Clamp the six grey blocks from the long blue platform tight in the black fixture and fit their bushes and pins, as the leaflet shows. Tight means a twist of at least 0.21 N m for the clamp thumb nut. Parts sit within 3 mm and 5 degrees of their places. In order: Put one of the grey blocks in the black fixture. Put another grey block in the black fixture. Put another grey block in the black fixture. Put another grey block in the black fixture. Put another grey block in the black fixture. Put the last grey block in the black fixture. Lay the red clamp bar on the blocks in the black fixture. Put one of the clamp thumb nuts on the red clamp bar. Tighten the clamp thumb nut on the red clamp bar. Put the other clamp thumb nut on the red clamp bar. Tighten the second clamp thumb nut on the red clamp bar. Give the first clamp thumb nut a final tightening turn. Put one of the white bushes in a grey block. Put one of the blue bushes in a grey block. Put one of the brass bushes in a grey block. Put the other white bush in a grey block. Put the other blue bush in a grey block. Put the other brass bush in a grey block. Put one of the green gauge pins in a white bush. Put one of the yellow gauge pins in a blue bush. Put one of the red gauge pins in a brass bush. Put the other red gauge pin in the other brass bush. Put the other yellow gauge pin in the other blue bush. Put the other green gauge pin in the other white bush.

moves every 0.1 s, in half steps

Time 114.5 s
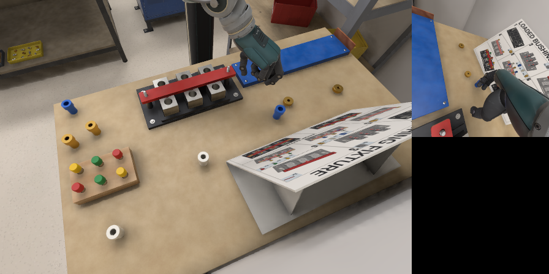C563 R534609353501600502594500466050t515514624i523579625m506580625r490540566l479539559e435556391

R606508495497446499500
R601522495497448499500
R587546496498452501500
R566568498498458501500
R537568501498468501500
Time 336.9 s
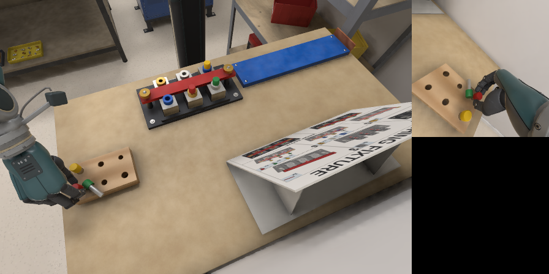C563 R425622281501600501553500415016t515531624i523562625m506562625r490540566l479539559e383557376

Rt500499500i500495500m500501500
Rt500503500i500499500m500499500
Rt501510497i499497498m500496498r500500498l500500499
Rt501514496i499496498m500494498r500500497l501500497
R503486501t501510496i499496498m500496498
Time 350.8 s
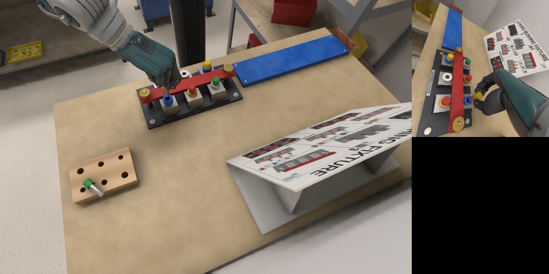C563 R471604342500600500599500486012t515533624i524560625m506560625r490542556l478542551e378550385

hold
hold
R503502501502498499500
R501506502501498497500
R500510500501500497500
R498510501503502497500
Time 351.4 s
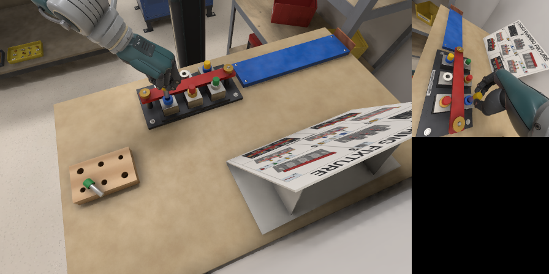C563 R471606342501600501599499487012t515533624i524560625m506560625r490542556l478542551e378550385

R501508502
R501506502
R503504503
R503504501
R503506501
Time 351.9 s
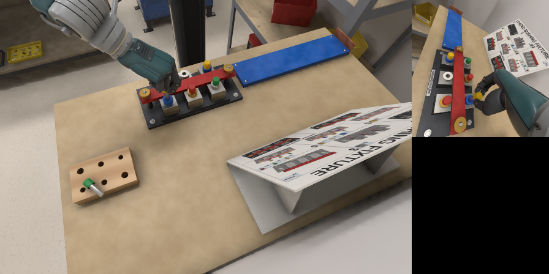C563 R471608342502600503599498486012t515533624i524560625m506560625r490542556l478542551e378550385

R501506504
R501506504
R501508504
R503510503
R503510501
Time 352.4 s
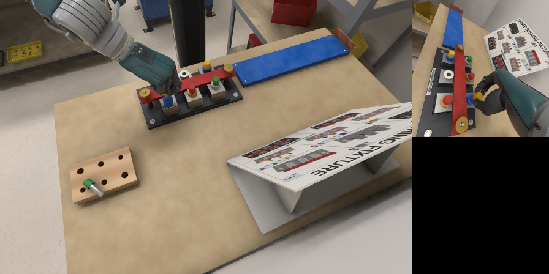C563 R471610342502600503599498486012t515533624i524560625m506560625r490542556l478542551e378551384

R501508502
R501508504
R501510504
R501510504
R501510502
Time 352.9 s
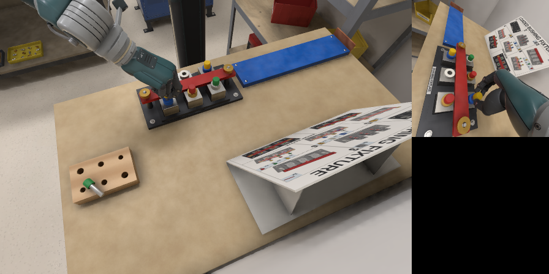C563 R471613342502600503599498486012t515533624i524560625m506560625r490542556l478542551e378551384

R501508502
R501508502
R503508503
R503510503
R501508502
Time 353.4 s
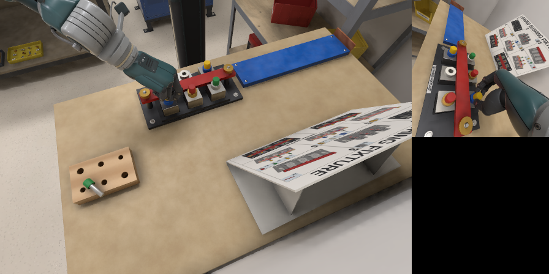C563 R471616342502600503599498486012t515533624i524560625m506560625r490542556l478542551e378552383

R501504502
R501502504
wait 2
Rt501508498i499495499m500497499
Rt501500500i500500501m500499500
Rt500499500i500501500m500501500
Rt500498500i500502500m500502500
Rt500498500i500502499m500503500
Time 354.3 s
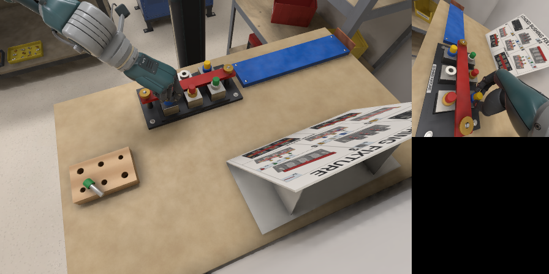C563 R471616342502600503599498486016t515531624i524562626m506562625r490542556l478542551e378552383

Rt500498500i500503500m500503500
Rt500493500i500509500m500508500r500500503l500499503
Ri500508500r500499504
Rr500498508l501498506
hold
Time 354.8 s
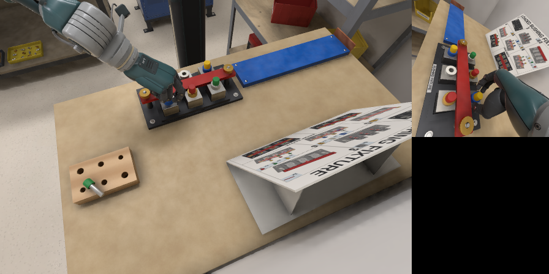C563 R471616342502600503599498486031t515524624i524570626m506570625r490540562l478540555e378552383

Rl500500503
Rr500500502l500500502
R501488502r500500502l500500502
R501468502l501499502
R495448493502508499500
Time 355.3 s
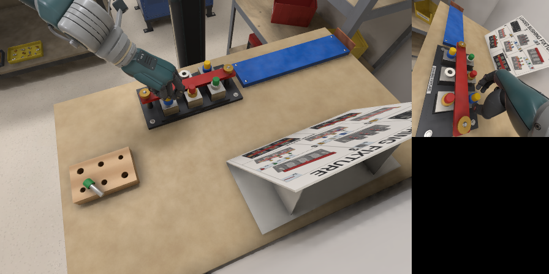C563 R471613342502600502599498486032t515523624i524571626m506570625r490540566l478539559e378551384

R480436476508524499500
R465444460514538497500
R454466449517546495500
R453486445519548493500
R454496447518550491500
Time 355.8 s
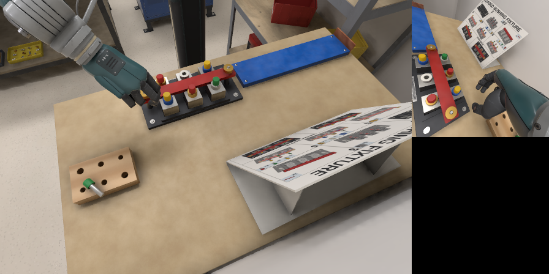C563 R462602331509599513588498453032t515523624i524571626m506570625r490540566l479539559e376547389

R456498453515550490500
R456498455513550489500
R457500457512550487500e493496516
R460500458512550487500
R460498458511550485500
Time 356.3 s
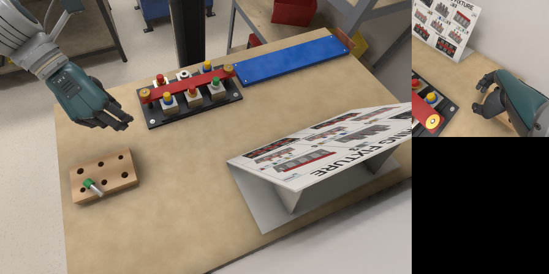C563 R449602317530594518553499415032t515523624i524571626m506570625r490540566l479539559e374545393

R459502462509550484500
R459500462506550483500
R461498462506550483500
R461500462503550481500
R461500462502550482500
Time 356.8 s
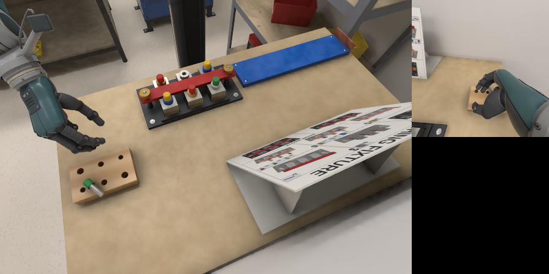C563 R439602305551586504509500400032t515523624i524571626m506570625r490540566l479539559e373542397

R459500460501550480500
R459502460499550481500
R459508460497550482500
R463516461495548483500
R468528467495546483500
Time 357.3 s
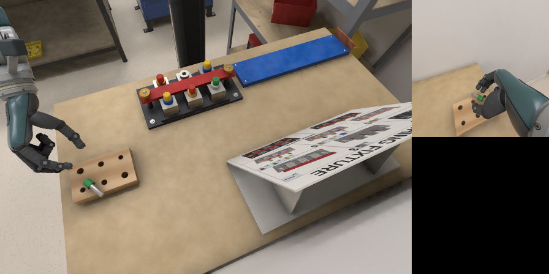C563 R429604293561577480468500405032t515523624i524571626m506570625r490540566l479539559e373541397

R478540476494540485500
R486548486494534490500
R492548490494528491500
R499542496495516493500
R500534500
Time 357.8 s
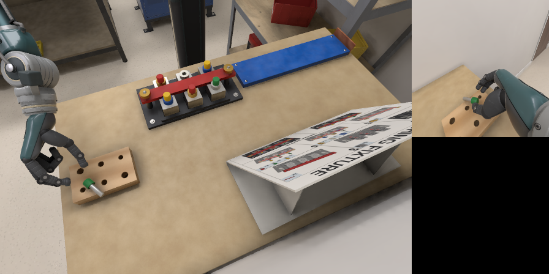C563 R424617288560569459443501418032t515523624i524571626m506570625r490540566l479539559e374547393

R501516504500502500500
hold
R501498504
hold
R502502499t501501500i500498500m500499500
R507512495498502501500t501506499i500496499m500497499r500500499l500500499
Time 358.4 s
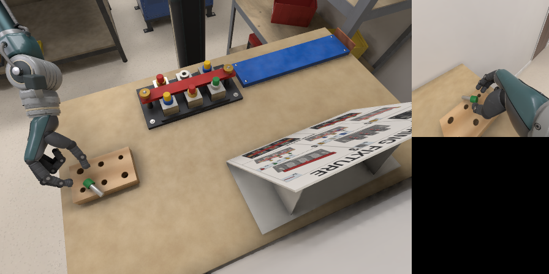C563 R424618288559569459442501418032t515523624i524570626m506570625r490540566l479539559e375548392

R510520492t500501500i500499500m500499500r500501500l500500501
R513518490l500500501
R516516492500502500500l500500501
R515514494
R509508496r500499500
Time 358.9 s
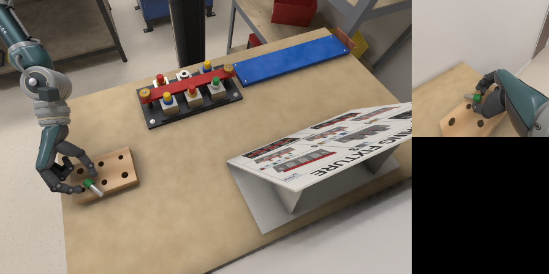C563 R428624285558569458441500419029t515525624i524569626m506569625r490541566l478539560e377551387

R504502500
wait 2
R501498502
hold
Rt500501500i500497500m500499500
Rt500505500i500494500m500495500
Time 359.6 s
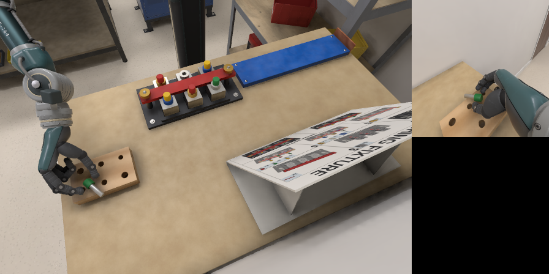C563 R428624284558569458441500419028t515525624i524568626m506569625r490540566l478539560e377551386

hold
Ri500494500m500495500
Rt500504500i500494500m500495500
Ri500494500m500495500
Rt500504500i500495500m500495500
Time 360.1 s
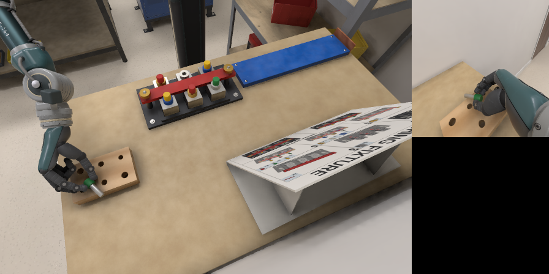C563 R428624284558569458441500419014t515530624i524558626m506561626r490540566l478539560e377551386

Rt500502499i500498499m500499499
Rt501510497i499496498m500496498r500501498l501500498
Rt502518494i498493497m499492496r500500497
Rt502520493i498492496m499490495l501500497
R501486502t501518494i499492497m499488495r500500497l501500497
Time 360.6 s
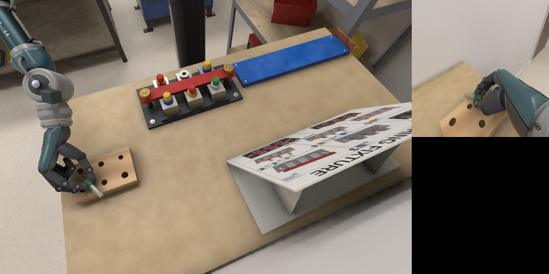C563 R428624284558569458441500419008t516535623i523555624m506561625r490540564l479539557e377551386

R501470502t500512496i499495498m500490496r500500497
R501458504t499510497i500497499r500500497l501500497
R501454504t500508497i500499500m500494498r500500497
R501456502t501508497i499496499m500498500l500500498
R501466502t499494503i501504502m501504503r500500506l499500505
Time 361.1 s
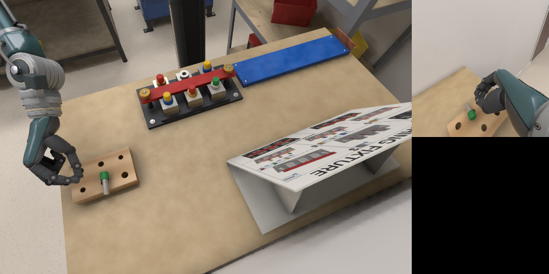C563 R428614285558569458441500419000t516543621i523552623m506552622r490540560l479539554e375549390

R503482501t500496502i500503501m500503502r500501506
Rt501504499i500498499m500499500r500501503l500501503
Rt500498501i500501501m500501501r500501502l500500502
R501500504t500506499i500498500m500498500r500500499l501500499
Rt501511496i499495498m500496498r500500497l501500497
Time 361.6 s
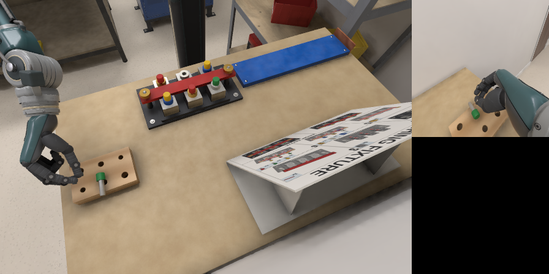C563 R428612284558569458441501419000t515542623i523554625m506554624r490540565l479539559e375549390

Rt500497502i500502501m500502501r500500501l500500501
R501498502
Rr500500502l500500502
Rr500500501l500500501
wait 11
R500498504
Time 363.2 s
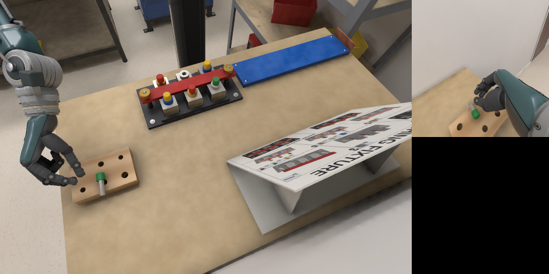C563 R428612284558569458441501419003t515538625i523556626m506556625r490540566l478539560e375549390

R500498504501496502500t500497500i500502500m500502500
R502496506507480512500t500492500i500508500m500508500
R502494506511464523500t500487500i500513500m500513500
R502490506509458529500
R507490506507456529500m500507500
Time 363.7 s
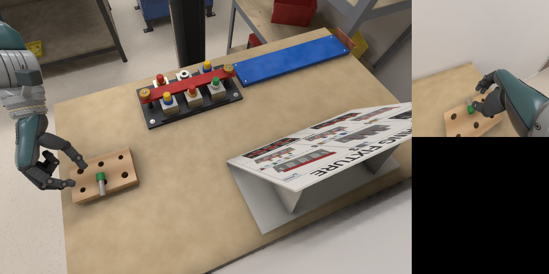C563 R428612286555579475460499408025t515527625i523567626m506567625r490540566l478539560e375548390

R509494507505456530500
R511496506502454532500
R511496506500454532500
R511496506497456531500e507504484
R510498509495456530500e506504487
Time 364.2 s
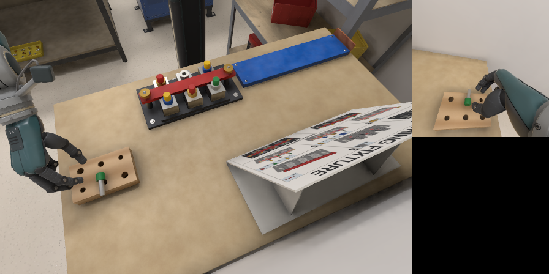C563 R430612288534594497506495400030t515524625i523569626m506570625r490540566l478539560e377549387

R508498510493456531500e504506488
R508500510490456530500e503508490
R507500508486456529500
R507500508483456528500
R508502510482456524500
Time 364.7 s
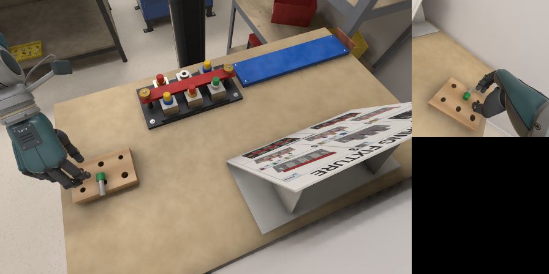C563 R430612289509599494547490412030t515524625i523569626m506570625r490540566l478539560e378550385

R506504510481456523500e498500501
R504504511478456521500e497498503
R506504510476456520500e497496508
R504504511475456518500e497494508
R504504511474456515500e495494510
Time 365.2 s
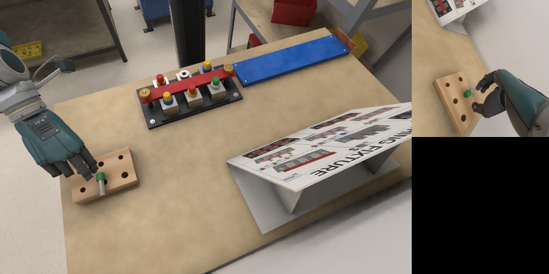C563 R431613291498596474580486442030t515524625i523569626m506570625r490540566l478539560e377549386

R503506512473456513500e500476504
R502508510470456512500e498488505
R502508510469456508500e497504508
R502506510470456505500e498512507
R498504507469456504500e501504502
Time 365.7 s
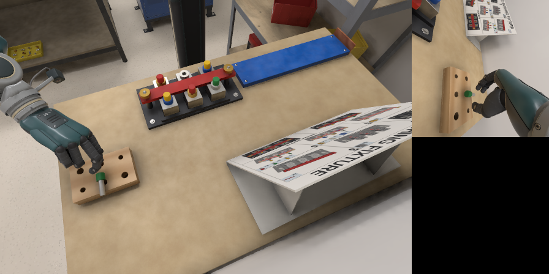C563 R431615292505587451596482479030t515524625i523569626m506570625r490540566l478539560e376548389

R499510509470456499500e502506495
R501510508468454495500
R501510508467454493500e508522482
R501510508471460492500
R505520513476464492500
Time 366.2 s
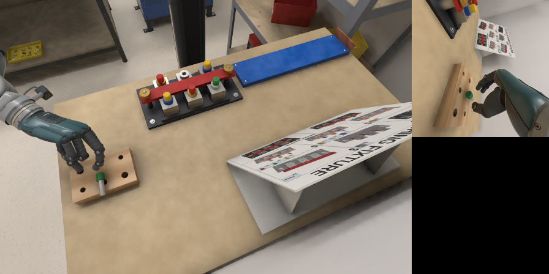C563 R431619293524574437597480513030t515524625i523569626m506570625r490540566l478539560e376551388

R508524516478466494500e509514479
R510504515e510490477
Re511478474
Re511476474
Re511472474
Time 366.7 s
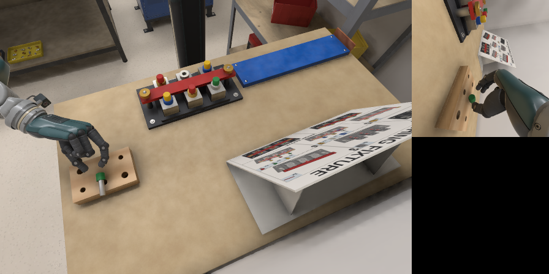C563 R432620294533569436594481528030t515524625i523569626m506570625r490540566l478539560e376557388

Re510468477
Re509466479
Re509466479
Re509466479
Re509466479
R501498504500500500500
hold
R501496504
R503494501498498501500
R504492500
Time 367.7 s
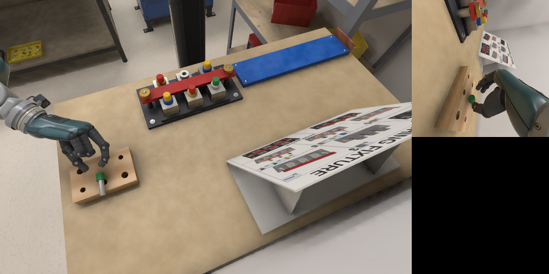C563 R433620294533569436594481528030t515524625i523569626m506570625r490540566l478539560e376557388

R506490500499498503500
R506488500499498503500
R508486499499496503500
R510486498499496503500
R512486497497496503500
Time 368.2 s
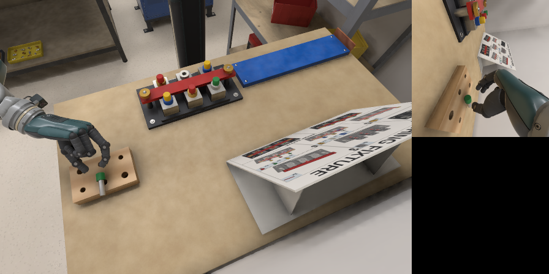C563 R434618293533569436594483531030t515524625i523569626m506570625r490540566l478539560e377556386

R514486499497494503500
R516484498497494503500
R518484497499494503500
R523484498499494503500e509492484
R525484499497492503500e509494484
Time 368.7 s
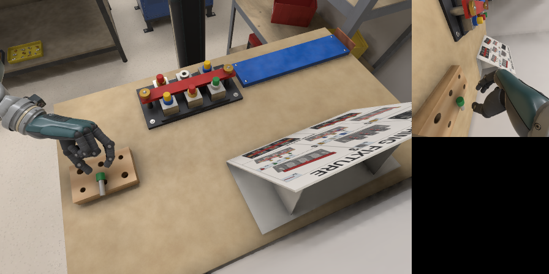C563 R439614291535569437592487537030t515524625i523569626m506570625r490540566l478539560e378553383

R527484498497492503500
R532486498498492501500
R532488500498492501500
R534490499498492501500
R535492501499492498500
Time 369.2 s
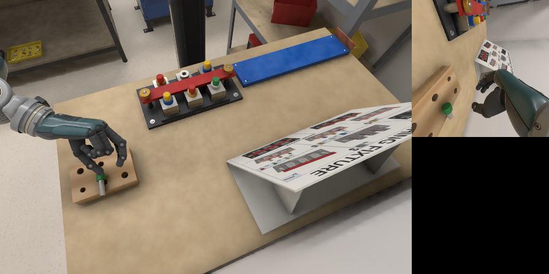C563 R447611290539568438589489544030t515524625i523569626m506570625r490540566l478539560e381550378

R535492501499492498500
R535492501499492498500
R534494504499492498500
R533498507499494496500
R531498507500494496500
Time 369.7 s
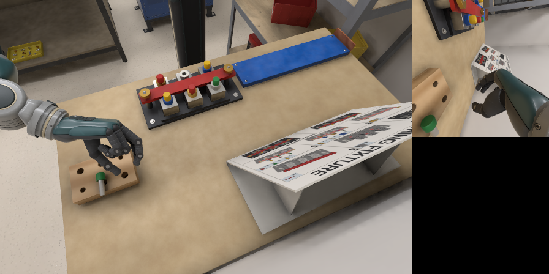C563 R456610290545567441586487550030t515524625i523569626m506570625r490540566l478539560e384550374

R526498507500496496500
R522498506500496496500
R517500506502498493500
R513502506502500493500
R505504507502502495500
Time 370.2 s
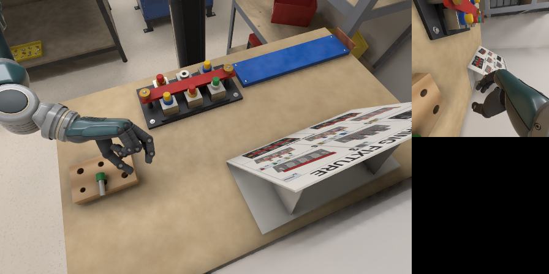C563 R462610291549566443584482552030t515524625i523569626m506570625r490540566l478539560e385554372

R501502508500502496500
R495504509500502496500
R490504506502504495500
R483504505502506495500
R479504506500508496500
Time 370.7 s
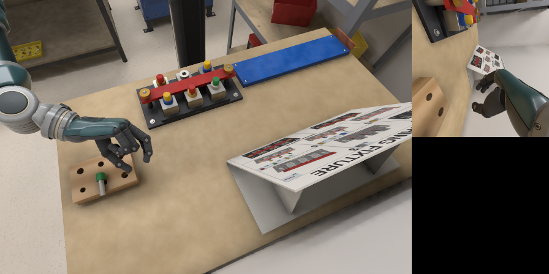C563 R460611292550564443584477549030t515524625i523569626m506570625r490540566l478539560e383557375

R474506506500508496500
R471506507501508497500
R466504507502510499500
R464502508502510499500
R462504506502510499500e490504523
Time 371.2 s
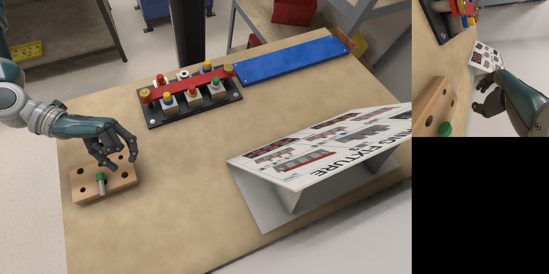C563 R452613293547564439587475542030t515524625i523569626m506570625r490540566l478539560e380559381

R462504506500510500500
R458506508500510500500e488516529
R452506510500512500500e494620561
R446500510501512502500e511680573
R425502510501518504500
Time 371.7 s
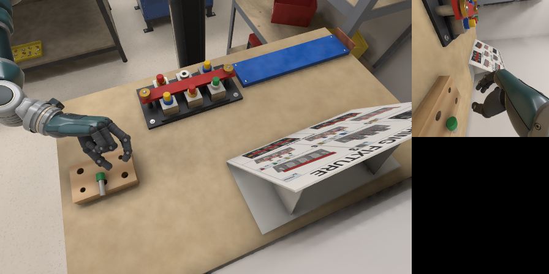C563 R449613294547564439588474540030t515524625i523569626m506570625r490540566l478539560e379569386

R403506510502524506500
R418502511502520506500
R462496508501510502500
R488494503499504503500
R493498503499504503500
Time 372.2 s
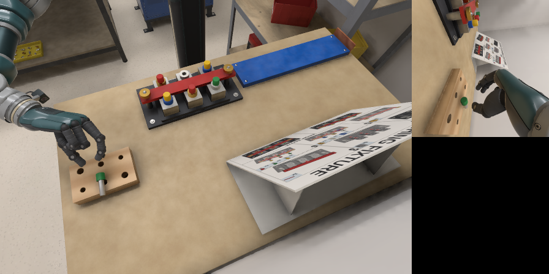C563 R433614296537566434593476528030t515524625i523569626m506570625r490540566l478539560e378583397

R494496502
R497498503
hold
hold
hold
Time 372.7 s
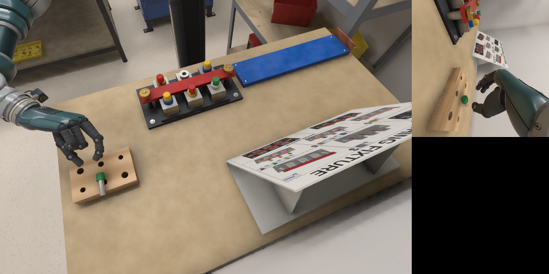C563 R432614296536566434593477527030t515524625i523569626m506570625r490540566l478539560e378583398

R508516493501498504500
R512534482503498507500
R513536480
R510532483e512508476
R508524488
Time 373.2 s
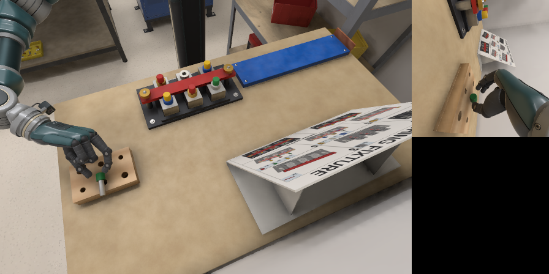C563 R434622291534568435594479528030t515524625i523569626m506570625r490540566l478539560e381583392

R509518490
R508512493
R507508495
hold
R503502501
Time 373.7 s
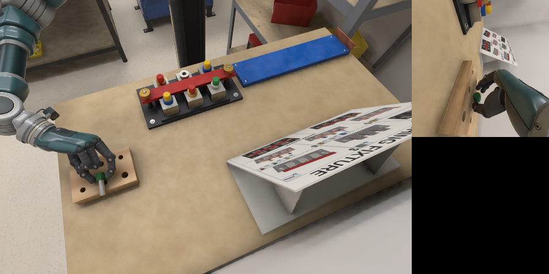C563 R435625289534568435594479528029t514525625i523569626m506570625r490540566l478539560e382585390

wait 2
Rt501504500i500496500m500497500
Rt501506500i500493500m500495500
hold
R501500504500498500500t502506500i500493500m500495500
R501498504t502505500i500493499m500495500
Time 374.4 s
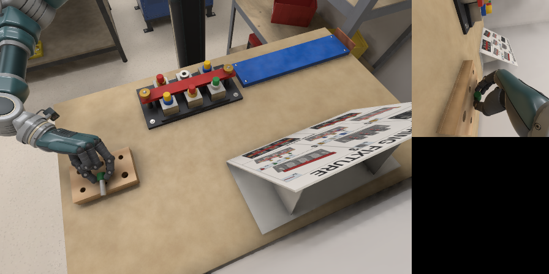C563 R435625289535568435594479528018t514531625i523563626m506565625r490540566l478539560e383586390

Rt501502500m500495500
Rt501500500i500498499m500495500
Rm500495500
Rt501509498i500495499m500498499r500500499l501500499
Rt502516496i499492498m500497498r500500497l501500497
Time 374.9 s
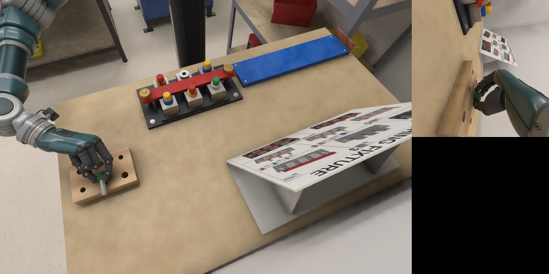C563 R436625289535568435594479529015t514530625i524561626m506559626r490540566l478539560e383586390

R501498502t503521493i498489497m500494496
R501486502i498489496r500500497
R501468502i498487496m499492497r500500497l501500497
R501454504t502513496i499490497m499495498
R501452504r500500497e489472500
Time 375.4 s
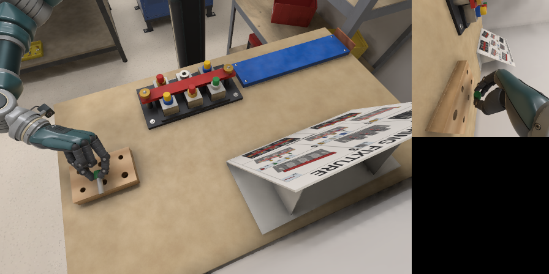C563 R435620289535568435594479528012t515533624i524561626m506559625r490540561l479539555e381583390

R501458502i498490497r500500497l500500498
R501466502l500500498
R501480504
R501490504r499501498l500501498
hold
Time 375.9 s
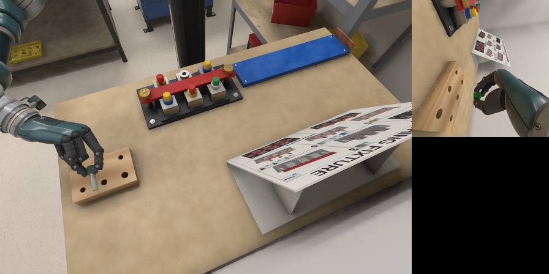C563 R435613289535568435594479529012t514533624i525561626m506559624r491540558l479539553e380578390

hold
R501476504503500501500
R503452507508500503500r500501499l500501499
R511434517516500507500e487434488
R521428531525500509500
